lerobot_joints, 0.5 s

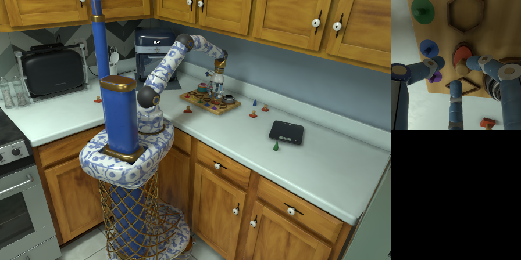R joints 14 43 -8 73 7 71 29, 565 -170 83, -11 6 -99, 61 -78 -11, 34, tips 0 -25 147, 22 12 147, -22 13 147. Torso joints 579. Base. Camera -1049 -700 795, 81 32 -50, 40 -92 4
{"j1.pos": 14.2, "j2.pos": 43.4, "j3.pos": -8.3, "j4.pos": 73.5, "j5.pos": 6.9, "j6.pos": 70.5, "j7.pos": 28.7, "grip.pos": 24, "thumb_x.pos": 0.0, "thumb_y.pos": -25.4, "thumb_z.pos": 146.7, "index_x.pos": 21.8, "index_y.pos": 12.4, "index_z.pos": 146.8, "middle_x.pos": -21.5, "middle_y.pos": 12.7, "middle_z.pos": 146.7, "t1.pos": 579.3, "forward.pos": 0.0, "left.pos": 0.0, "turn_left.pos": 0.0}

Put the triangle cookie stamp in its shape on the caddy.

{"j1.pos": 5.1, "j2.pos": 26.3, "j3.pos": -11.3, "j4.pos": 103.7, "j5.pos": 6.9, "j6.pos": 53.7, "j7.pos": 43.8, "grip.pos": 24, "thumb_x.pos": 0.0, "thumb_y.pos": -25.4, "thumb_z.pos": 146.8, "index_x.pos": 22.1, "index_y.pos": 12.5, "index_z.pos": 146.9, "middle_x.pos": -22.2, "middle_y.pos": 12.8, "middle_z.pos": 146.6, "t1.pos": 579.3, "forward.pos": 0.0, "left.pos": 0.0, "turn_left.pos": 0.0}
